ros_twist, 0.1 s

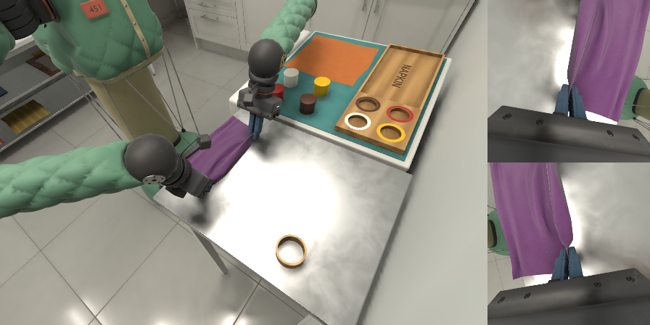R 728 -195 16, -3 35 -94, 100 9 0, 4. L 713 16 16, 3 -35 -94, -100 -8 0, 5. Camera 1054 -334 532, -46 39 -80, 74 66 -10

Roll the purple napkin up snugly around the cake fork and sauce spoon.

right_twist: {linear: {x: 0.032, y: 0.001, z: 0.099}, angular: {x: 0.00, y: 0.00, z: 0.00}}
right_gripper: {position: 0.006}
left_twist: {linear: {x: 0.042, y: 0.001, z: 0.089}, angular: {x: 0.00, y: 0.00, z: 0.00}}
left_gripper: {position: 0.006}
